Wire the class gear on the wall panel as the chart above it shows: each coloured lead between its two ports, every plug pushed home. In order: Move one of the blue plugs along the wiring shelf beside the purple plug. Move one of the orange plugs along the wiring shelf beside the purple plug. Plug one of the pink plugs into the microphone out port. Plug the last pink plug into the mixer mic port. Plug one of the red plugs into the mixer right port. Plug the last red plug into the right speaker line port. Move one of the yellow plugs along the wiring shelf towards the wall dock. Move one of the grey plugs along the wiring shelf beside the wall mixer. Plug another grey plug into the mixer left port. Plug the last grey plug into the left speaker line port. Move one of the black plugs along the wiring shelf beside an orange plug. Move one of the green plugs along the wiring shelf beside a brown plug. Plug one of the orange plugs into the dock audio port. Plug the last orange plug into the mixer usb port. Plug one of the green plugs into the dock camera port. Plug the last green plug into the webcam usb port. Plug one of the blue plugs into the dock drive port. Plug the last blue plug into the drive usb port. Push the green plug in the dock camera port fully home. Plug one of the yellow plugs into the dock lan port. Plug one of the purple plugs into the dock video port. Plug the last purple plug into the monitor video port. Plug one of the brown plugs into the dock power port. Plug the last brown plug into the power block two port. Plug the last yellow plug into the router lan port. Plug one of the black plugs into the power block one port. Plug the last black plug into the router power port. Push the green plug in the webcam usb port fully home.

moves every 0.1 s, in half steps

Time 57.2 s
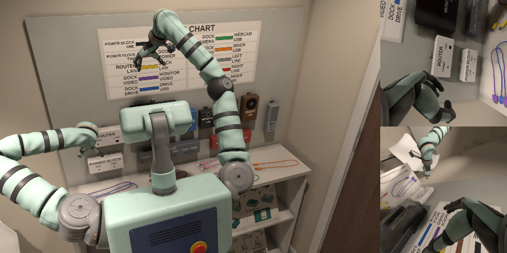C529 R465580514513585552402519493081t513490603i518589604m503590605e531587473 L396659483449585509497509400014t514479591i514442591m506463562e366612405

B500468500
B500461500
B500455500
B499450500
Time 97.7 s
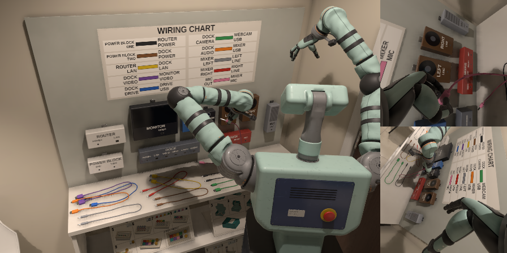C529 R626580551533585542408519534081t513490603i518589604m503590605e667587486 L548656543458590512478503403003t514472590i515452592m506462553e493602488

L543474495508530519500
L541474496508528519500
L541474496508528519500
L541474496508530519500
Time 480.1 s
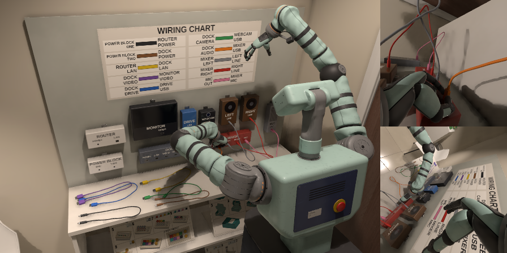C529 R576580554512585552402518493081t513490603i518589604m503590605e641586513 L541707568484586549403496475003t518472591i516452591m505462552e494645482

hold
hold
hold
L499498503t499488494i502511494
L502498496t500500501i500501500
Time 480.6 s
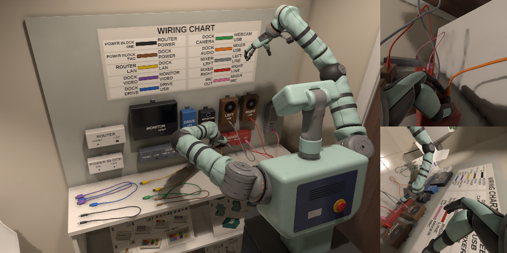C529 R576580554512585552402518493081t513490603i518589604m503590605e641586513 L541707568484586548403495475003t518472591i516452592m505462552e494645482

L504498495t500501500i500499500
L504496495t500502500i499498500
L503486491t500502499i500497500e500488500
L508474483t500503500i500497500e497476495
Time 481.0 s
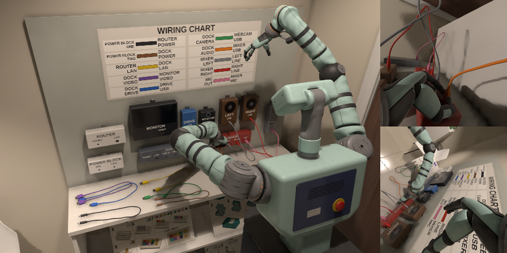C529 R576580555512585552402519493081t513490603i518589604m503590605e641586513 L542706568483586548403495475006t518475591i515450592m505462552e494642481

L511460473t500503500i500496500e492468491
L513450467t498501500m500501504e488458486
L517436457t497500500i499497500m500502506e485444479
L518422449499496498500t497499500m500500506e490426475
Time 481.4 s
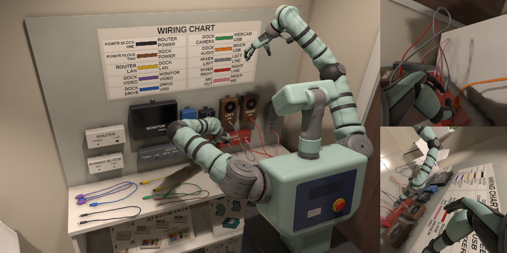C529 R576580554512585552402518493081t513490603i518589604m503590605e641586513 L544698562483586548403495475010t517477591i515447592m505462554e491631478

L521412449499486498500m500500505e501408473
L522406454501476497500m500500504e507406468
L521404456499470496500m500501503e513412467
L519402458499468496500m500500502
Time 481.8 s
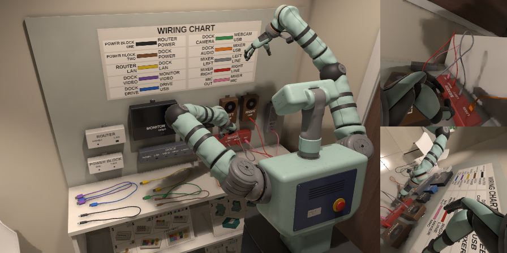C529 R576580554512585552402518493081t513490603i518589604m503590605e641586513 L548676551478586546408498460009t515476591i514445592m505463561e492610470

L518404459501468497500m500500501
L517408464501470497500
L511444478499482498500
L505480489500494500500
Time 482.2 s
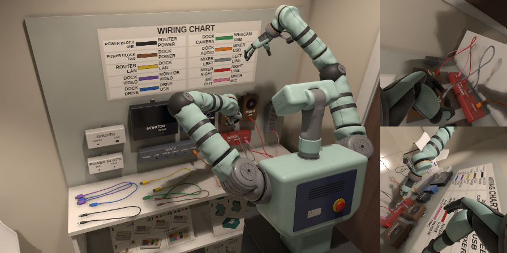C529 R576580554512585552402518493081t513490603i518589604m503590605e641586513 L551659543471586541418500442009t515476591i514445592m505463562e495598463

hold
L500498500
hold
hold
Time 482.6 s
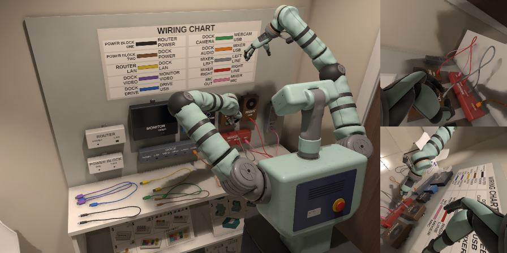C529 R576580555512585552402519493081t513490603i518589604m503590605e641586513 L551659544471586541418500442009t515476591i514445592m505463562e495597463

B500504500
B500514500
B500529501
B500542501
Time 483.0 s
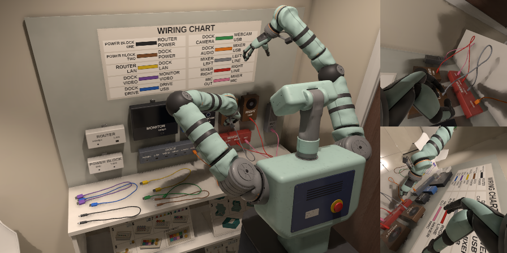C529 R573580553511585551402517493081t513490603i518589604m503590605e635586510 L547659542470586541419499442009t515476591i514445592m505463562e489597460

B499551501
B499556502
B500555502
B500549501
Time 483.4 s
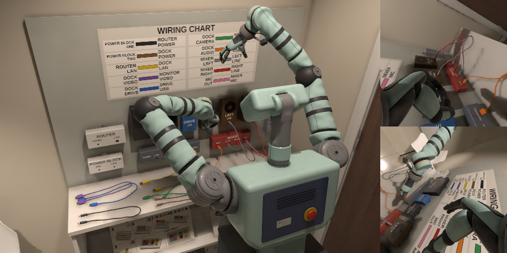C529 R548580544512585552402519492081t513490603i518589604m503590605e612586502 L524659533471586541419501442009t515476591i514445592m505463562e467597452

B500539501
B500526501
hold
hold
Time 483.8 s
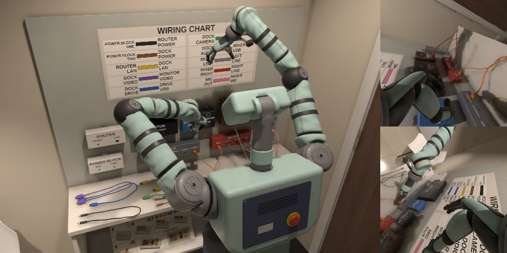C529 R534580539512585552402519492081t513490603i518589604m503590605e602586499 L509659528471586541419501442009t515476591i514445592m505463562e456597448

hold
hold
hold
hold
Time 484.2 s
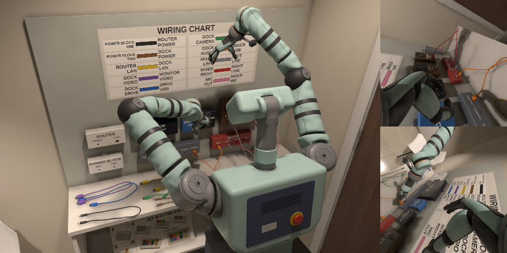C529 R536580540512585552402518492081t513490603i518589604m503590605e601586498 L511659529470586541419500442009t515476591i514445592m505463562e456597447

hold
hold
hold
hold
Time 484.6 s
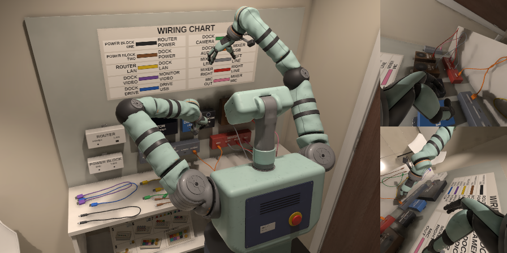C529 R536580540512585552402518492081t513490603i518589604m503590605e601586498 L511659528471586541419500441009t515476591i514445592m505463562e456597447

L468498478501486502500t499503500i500498500
L433498456503470505500
L420496448505464504500
L422494450505464504500
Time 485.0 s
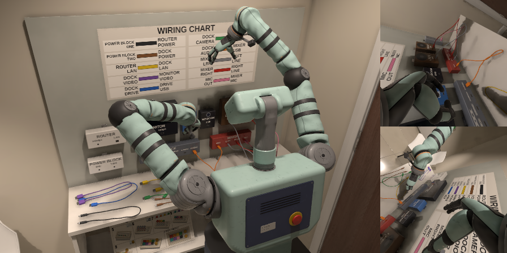C529 R536580540512585552402518492081t513490603i518589604m503590605e601586498 L499659521462585537430500428013t514478591i514443592m505463562e450596439

L423496451503464505500
L424498453502464506500
L424498453502464506500
L424496453505464507500e482504452
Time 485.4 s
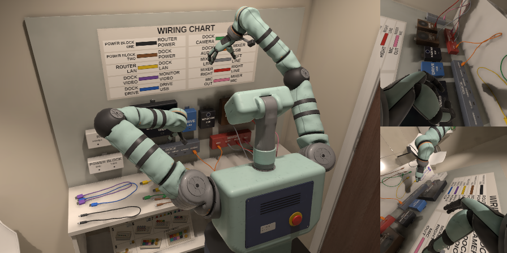C529 R536580540512585552402518492081t513490603i518589604m503590605e601586498 L481659511451583528452501413013t514479591i514443592m505463562e444597427

L421496452505464507500e482506452
L424496453502464506500e481510455
L427504453502464506500e484514463
L432514457502464506500e486516473
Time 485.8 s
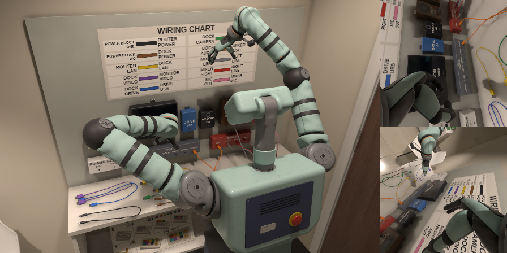C529 R536580539512585552402518492081t513490603i518589604m503590605e601586498 L464659500442580516476502403013t514479591i514443592m505463562e439600416

L443532466503464505500e491514497
L456554475502464503500e491518523
L473576485499466503500e496522554
L491590494499470503500
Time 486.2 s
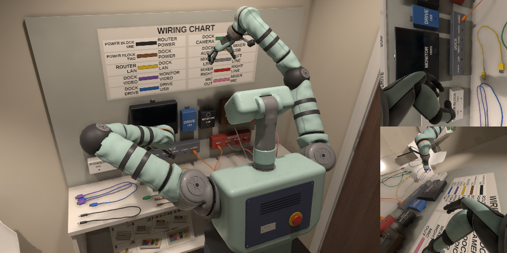C529 R535580539512585552402519492081t513490603i518589604m503590605e601586498 L453671495438579501502504400013t514479591i514443592m505463562e437604419

L499596498499474503500
L501596502500476500500
L503598501502476499500e509556584
L503596498500480500500e507564573
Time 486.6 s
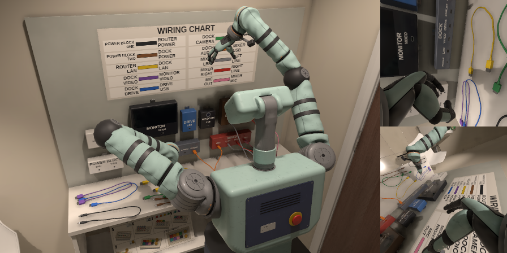C529 R536580540512585552402518492081t513490603i518589604m503590605e601586498 L453694495439578489522504402013t514479591i514443592m505463562e440613439

L503596498500488500500e508566565
L502594499500494500500e509564552
L502584499e508560540
L503566498502500499500e508550529
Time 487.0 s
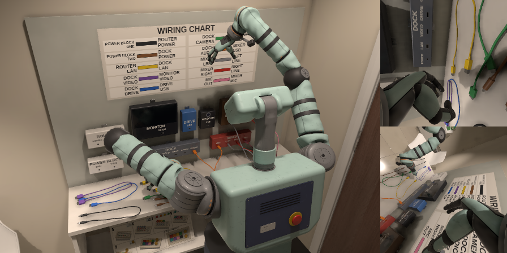C529 R536580540512585552402519492081t513490603i518589604m503590605e601586498 L453715495439578485528503404013t514479591i514443592m505463562e442627451

L502536496
L501508497
hold
hold
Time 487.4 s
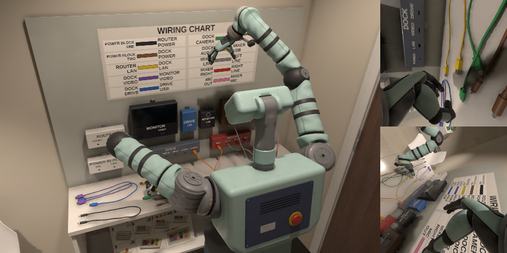C529 R536580539512585552402519492081t513490603i518589604m503590605e601586498 L453720494440578485528504404013t514479591i514443592m505463562e442630452

hold
L502498499
L502506499501502494500
L501522497500506483500
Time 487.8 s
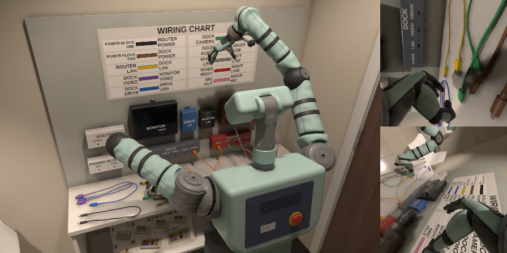C529 R536580540512585552402518492081t513490603i518589604m503590605e601586498 L453721495441580486527503404013t514479591i514443592m505463562e442631452

L501532494501508480500
L499530496500506486500e479530476
L501526497499502491500e483532482
L502520499
